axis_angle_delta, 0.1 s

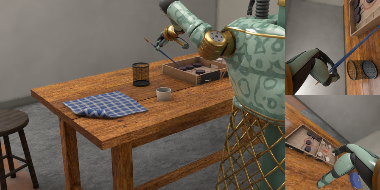R 369 -261 325, 0 0 -100, 98 -17 0, 81, tips 13 -10 103, 18 89 104, 3 90 105. L 553 142 185, 46 49 -75, -86 44 -24, 0, tips 15 -28 90, 16 -45 92, 5 -37 55. Camera -924 923 580, 84 -41 -35, -44 -90 -2

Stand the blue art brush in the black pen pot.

right position: 0.0 0.0 0.0
left position: 3.6 2.8 1.8; rotation: 0.65 -0.29 -0.70 9.3; thumb: 0.1 -0.4 -0.2; index: 0.1 0.4 -0.2; middle: 0.0 0.0 0.1
